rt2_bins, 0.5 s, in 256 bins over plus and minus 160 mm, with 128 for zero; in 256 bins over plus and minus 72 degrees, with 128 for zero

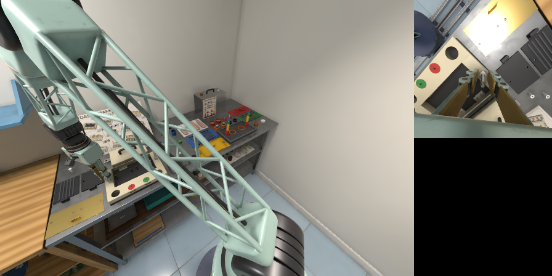R 747 369 82, 0 0 -100, 80 60 0, 32. Base. Camera 49 161 743, 63 -44 -64, -57 -82 0

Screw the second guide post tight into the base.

0 128 128 128 128 128 206 209 128 128 128
